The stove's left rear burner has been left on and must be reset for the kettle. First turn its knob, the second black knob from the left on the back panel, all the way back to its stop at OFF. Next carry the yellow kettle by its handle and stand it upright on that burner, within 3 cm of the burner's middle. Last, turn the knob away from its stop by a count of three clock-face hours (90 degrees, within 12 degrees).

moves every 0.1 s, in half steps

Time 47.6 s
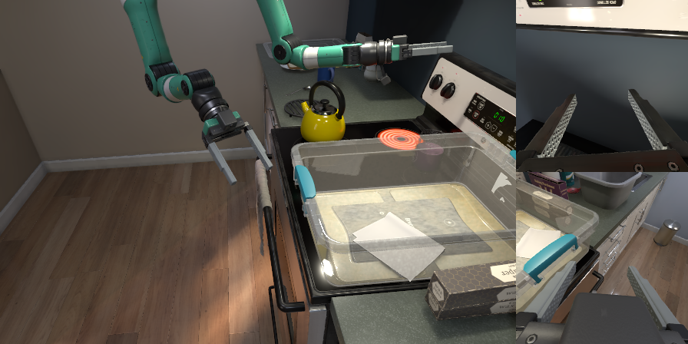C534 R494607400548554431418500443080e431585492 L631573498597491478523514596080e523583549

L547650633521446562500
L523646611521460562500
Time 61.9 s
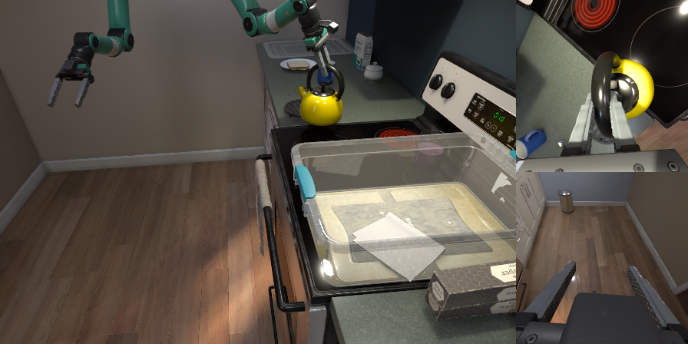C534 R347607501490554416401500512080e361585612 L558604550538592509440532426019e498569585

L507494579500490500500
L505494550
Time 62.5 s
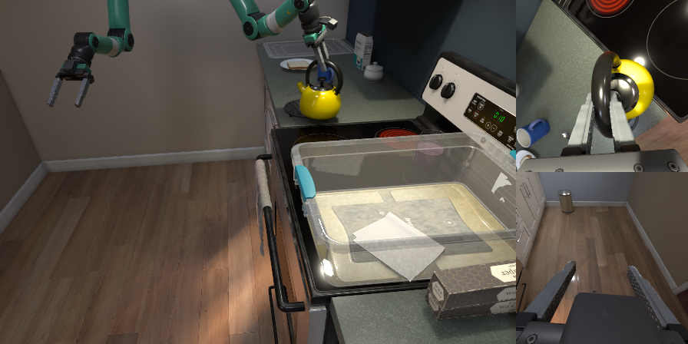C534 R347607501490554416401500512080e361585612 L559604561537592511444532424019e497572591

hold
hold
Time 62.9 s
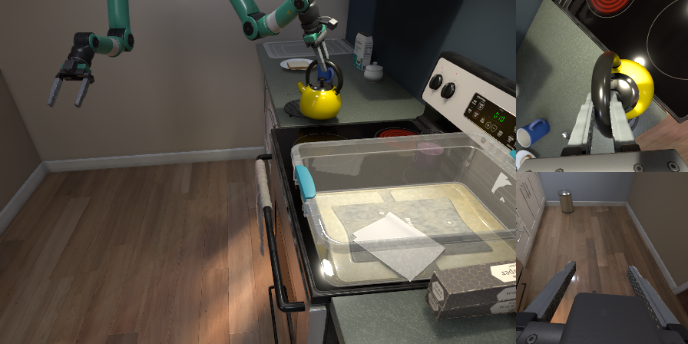C534 R347607501490554416401500512080e361585612 L559604561537592511444532424019e497572591

hold
hold
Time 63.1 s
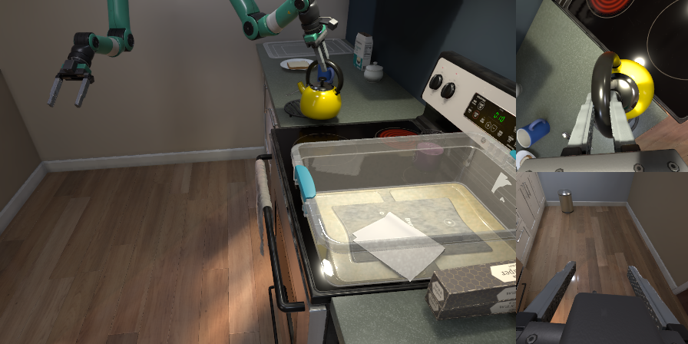C534 R347607501490554416401500512080e361585612 L559605561537592511444532424019e498572591

hold
hold
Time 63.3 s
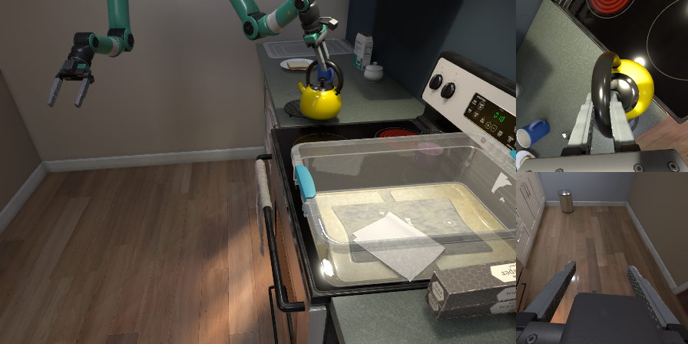C534 R347607501490554416401500512080e361585612 L559605561537592511444532424019e498572591

B502500501
B507501504
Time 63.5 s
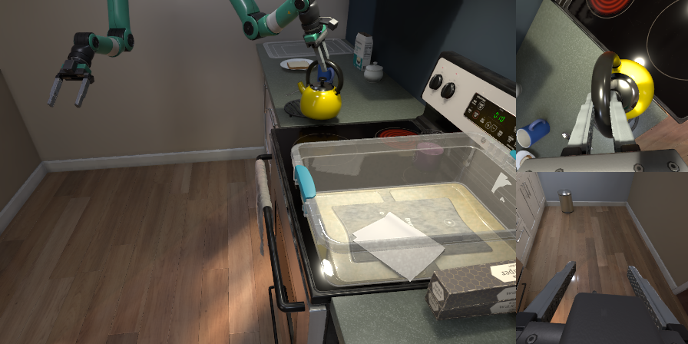C534 R347607501490554416401500512080e361585612 L559605561537592511444532424019e498572591

B514502509
B522503514
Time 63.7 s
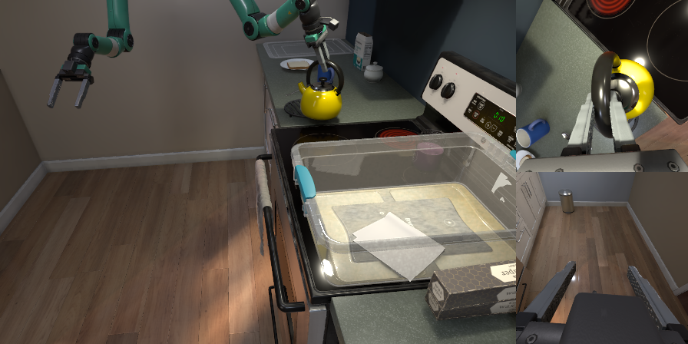C534 R348607498491554416401500511080e361585609 L560605560537592511445532423019e498572589

B530503519
B537504524
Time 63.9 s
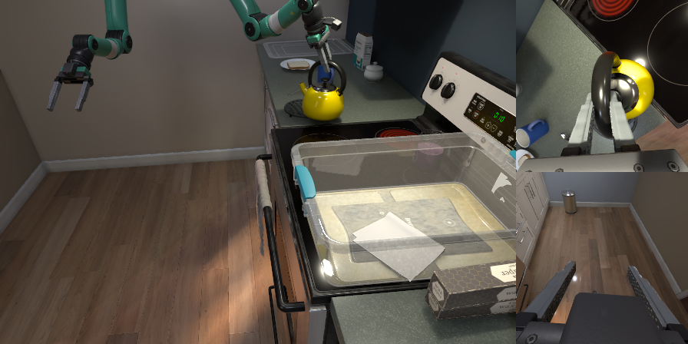C534 R351607492493554416400500509080e361585603 L562605558537592512446532422019e499572586

B544506529
B550507533
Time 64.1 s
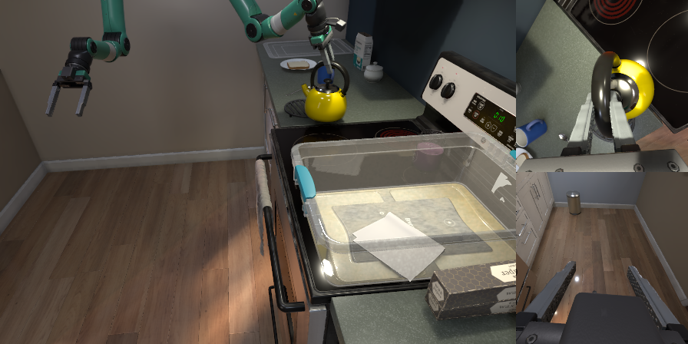C534 R357607481496554416400500505080e362585592 L564605556536592513449532420019e500572581

B556508536
B561508539
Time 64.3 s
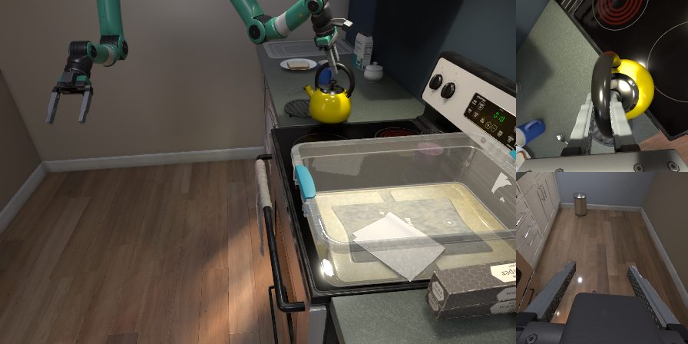C534 R364607467500554416400500500080e364585579 L568605552536592515453532417019e503572574

B566509543
B570510546
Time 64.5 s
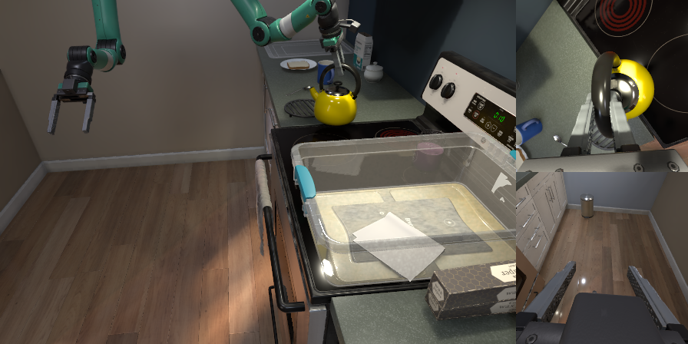C534 R373607452505554416400500495080e368585563 L572605548535592517458532415019e506572566

B573511548
B576512549
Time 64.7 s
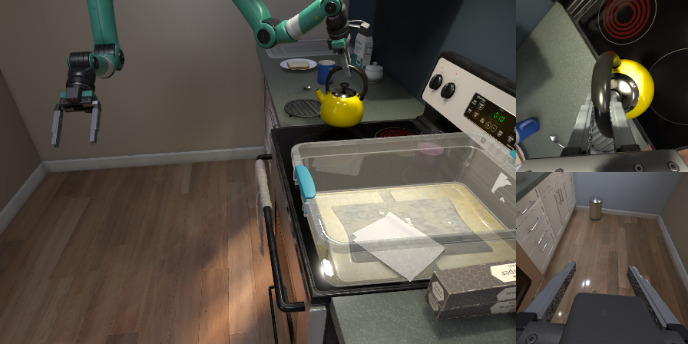C534 R385607435510554416401500488080e372585546 L577605544533592519464532412019e510572558

B578512550
B579512551
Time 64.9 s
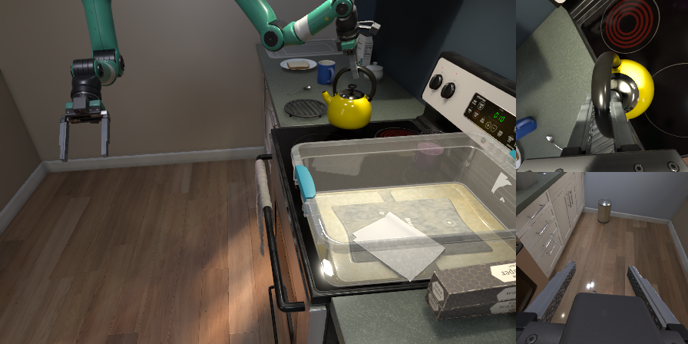C534 R399607418516554417402500481080e378585528 L583605540532592522470532410019e515572549

B578512551
B577512550
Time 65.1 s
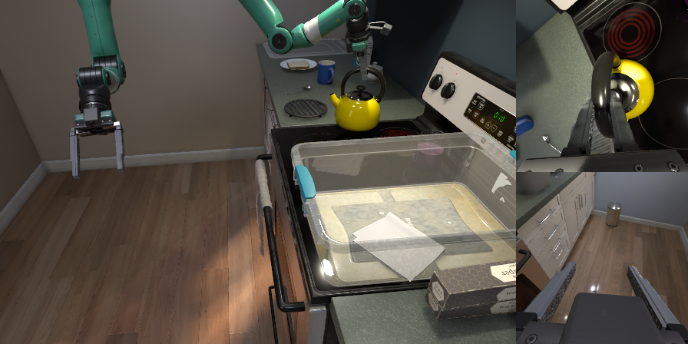C534 R415607402522554419403500474080e386585510 L589605537530592524477532408019e521572541

B576511549
B574511548
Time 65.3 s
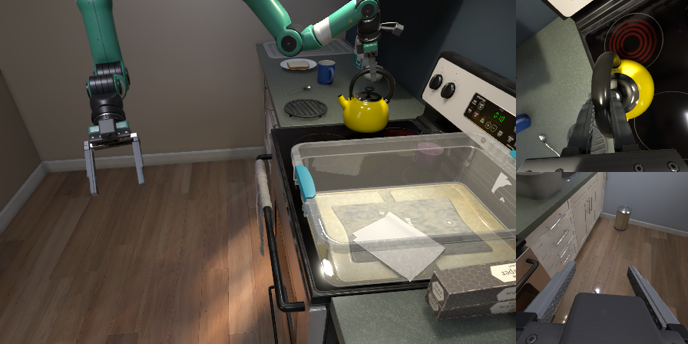C534 R431607387527554420405500468080e395585493 L596605534529592526483532407019e527572533

B572510547
B568510544
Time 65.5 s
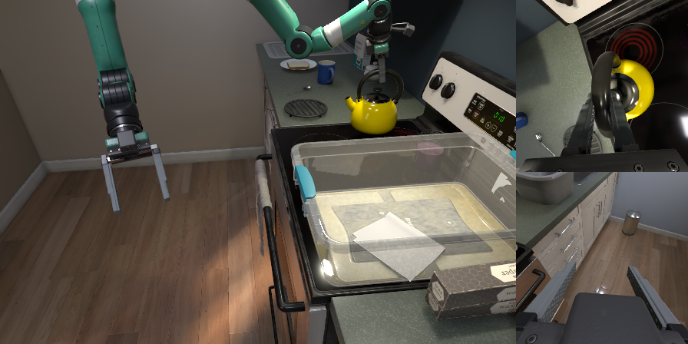C534 R447607374532554422408500462080e404585477 L602605531527592528489532406019e533572526

B563509541
B558508537
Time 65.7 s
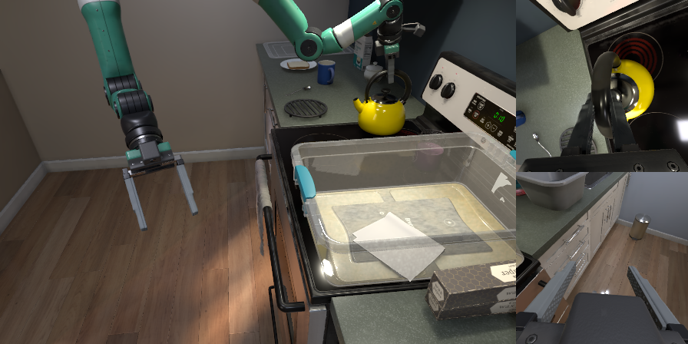C534 R462607363537554424410500456080e413585464 L607605529525592529495531405019e539572520

B552507534
B547506530
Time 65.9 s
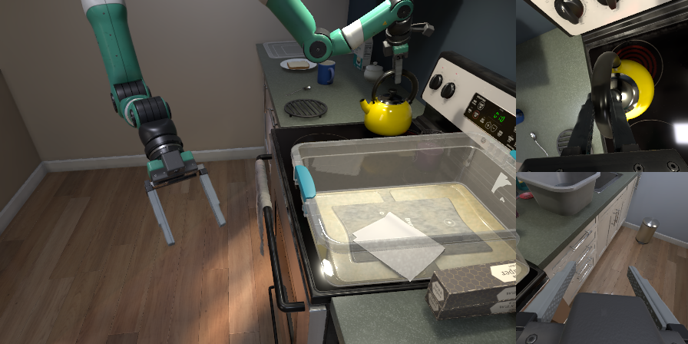C534 R475607355540554426412500452080e421585453 L612605528524592530499532405019e544572516

B540505526
B533504521
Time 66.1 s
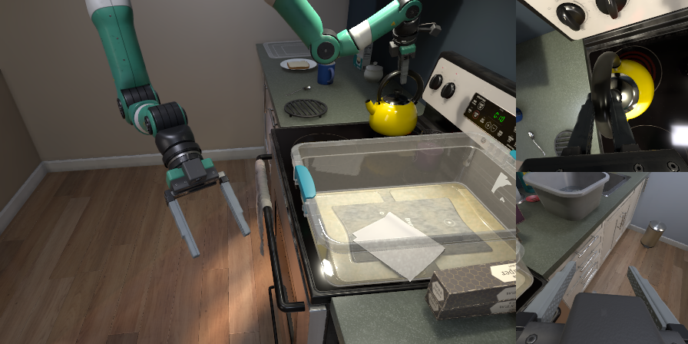C534 R485607349543554428414500449080e428585445 L616604527523592531503532405019e549572512

B525503517
B516501512
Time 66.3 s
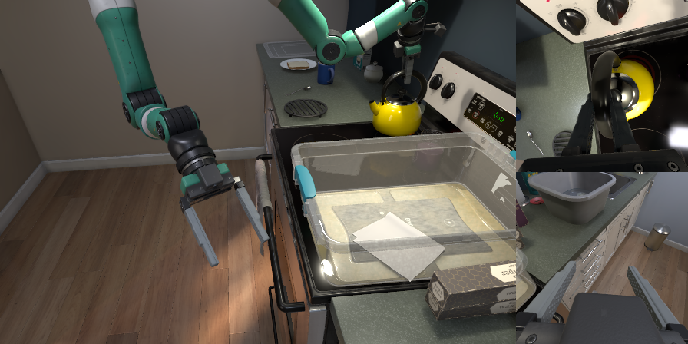C534 R492607345545554429415500447080e432585440 L618605526522592532505532405019e551572510

B508499506
hold
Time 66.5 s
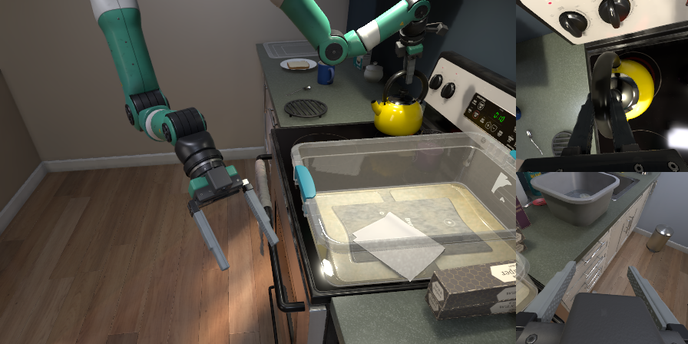C534 R495607344546554429416500446080e434585438 L619604526522592532506532405019e552572510

hold
hold
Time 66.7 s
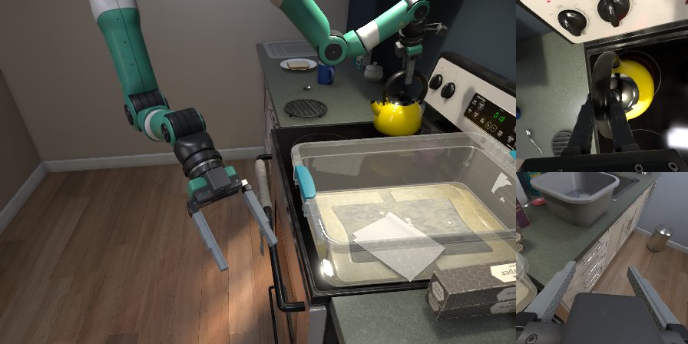C534 R494607344546554429416500446080e433585438 L619605526521592532506532405019e552572509

hold
hold
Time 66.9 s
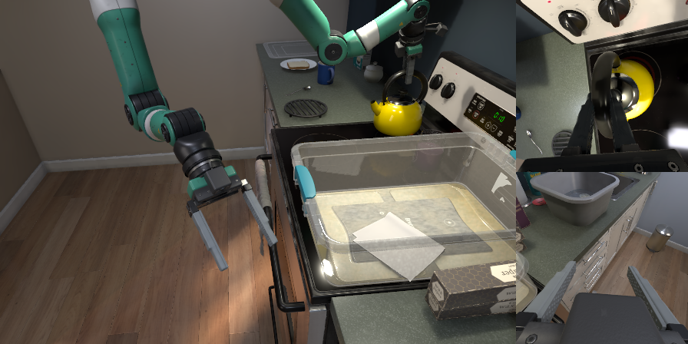C534 R494607344546554429416500446080e433585438 L619605526522592532506532405019e552572509

L510504494
L519516490500502500500
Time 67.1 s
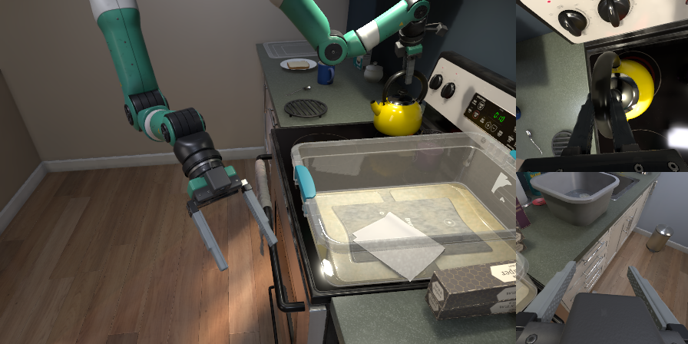C534 R494607344546554429416500446080e433585438 L619605526522592532506532405019e552572509

L521526486
L519528486
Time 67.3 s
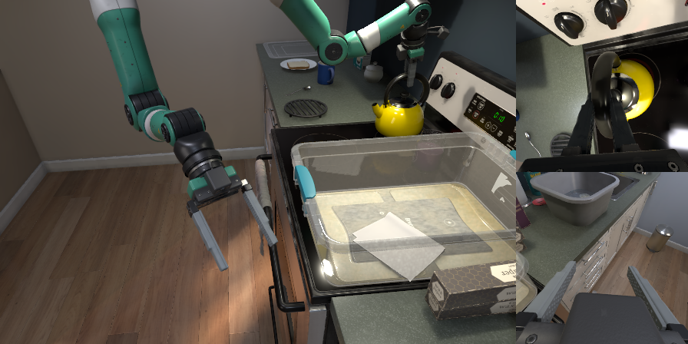C534 R494607344546554429416500446080e433585438 L621607525522592532506532405019e552572509

L513524488
L510520494
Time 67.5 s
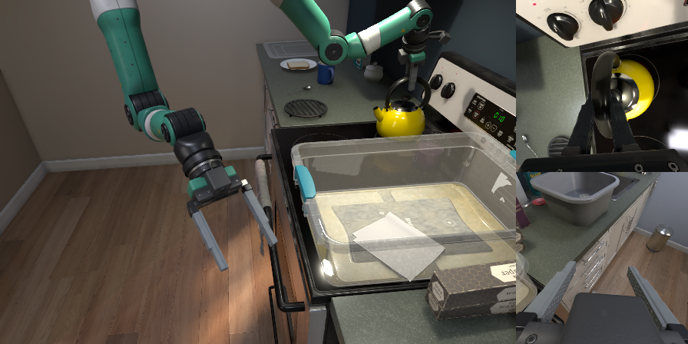C534 R494607344546554429416500446080e433585438 L621609525522592532505532405019e552572509

L505514497
L504516499500500500527
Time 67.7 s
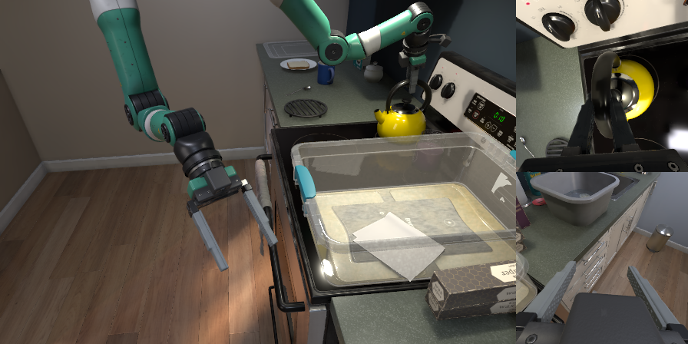C534 R494607344546554429416500446080e433585438 L622612524522592532505532405019e552572508

L502510500
hold
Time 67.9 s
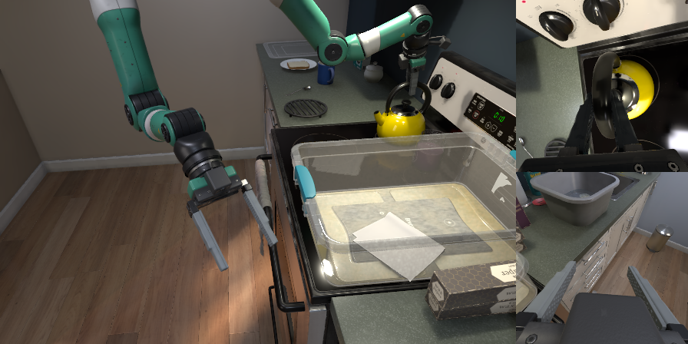C534 R494607344546554429416500446080e433585438 L623613524523592532506532405030e552572508

hold
hold
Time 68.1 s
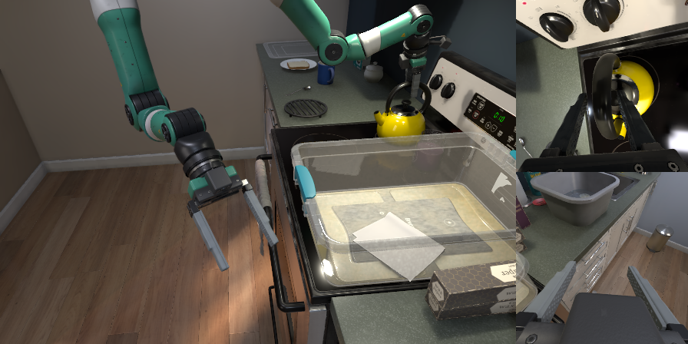C534 R494607344546554429416500446080e433585438 L623613524522592532505532405046e552572508

hold
hold
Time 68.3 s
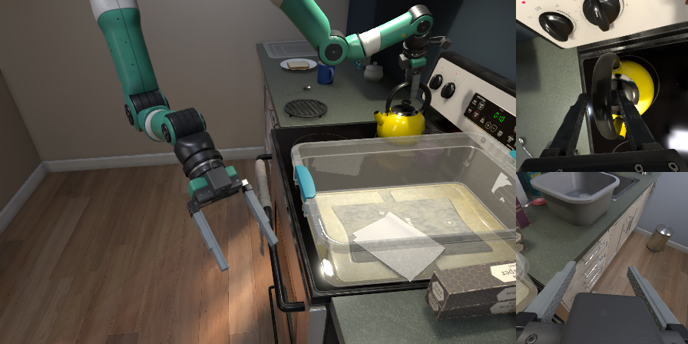C534 R494607344546554429416500446080e433585438 L623613524522592532505532405046e552572508

hold
hold
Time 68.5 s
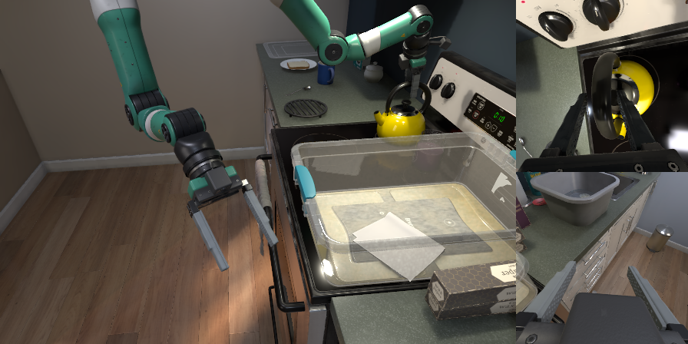C534 R494607344546554429416500446080e433585438 L623613524522592532505532405046e552572508

hold
L498500500
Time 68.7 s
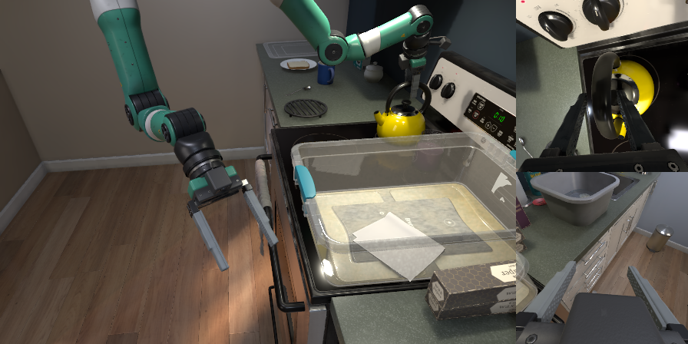C534 R494607344546554429416500446080e433585438 L623613524522592532505532405046e552572508

L496500499
hold
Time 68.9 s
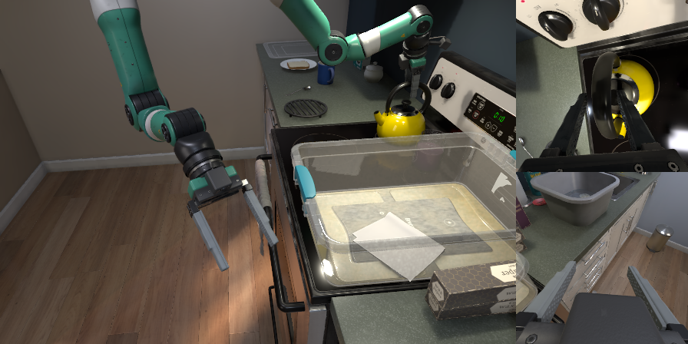C534 R494607344546554429416500446080e433585438 L622613524522592532505532405046e552572508

hold
hold
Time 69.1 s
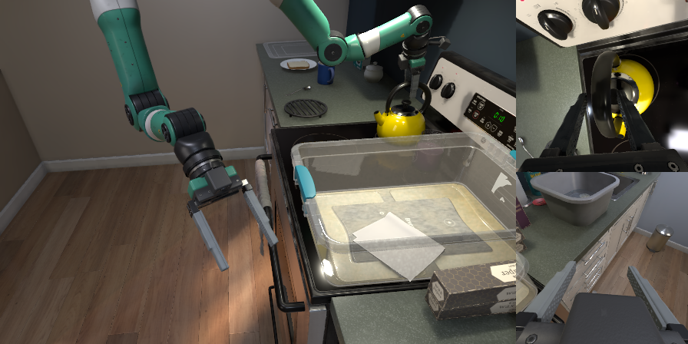C534 R494607344546554429416500446080e433585438 L622613524522592532505532405046e552572508

hold
L501480494498498489500
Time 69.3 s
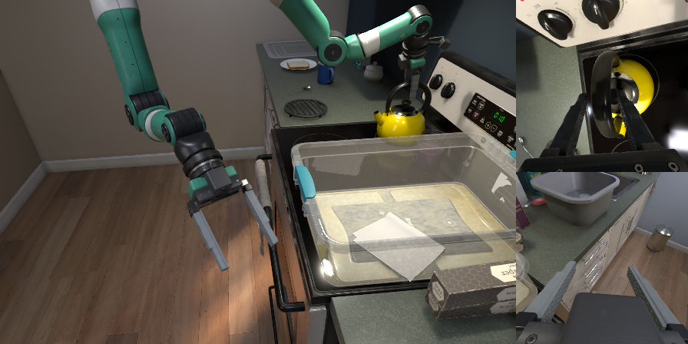C534 R494607344546554429416500446080e433585438 L622613524522592532505532405046e552572508

L505462487495496478500
L514446481491494465500
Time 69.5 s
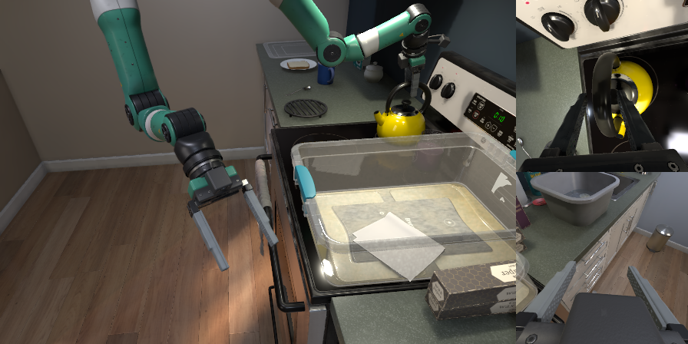C534 R494607344546554429416500446080e433585438 L622611523526591532507531405046e551573508

L527444479489494459497
L543452483489492455500
